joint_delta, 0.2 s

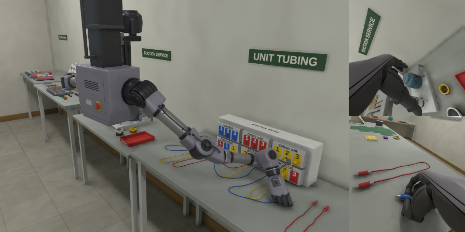R joints 24 40 43 -3 -77 134, 390 -776 -2, 29 -28 -92, -81 -59 -8, 1, tips 15 34 107, 22 56 108, 5 43 71, -11 40 63, -27 38 56. L joints -2 81 132 36 -77 46, 470 483 299, 9 34 -94, -98 -12 -14, 96, tips 15 12 123, 26 -105 124, 5 -106 125, -16 -106 122, -40 -102 103. Torso joints 460. Base. Camera -694 -1105 730, 69 66 -31, 69 -72 1

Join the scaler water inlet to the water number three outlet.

R396551669575428507499t501504500i500495499m500500498r500500497l500500498 L501498501499498499500
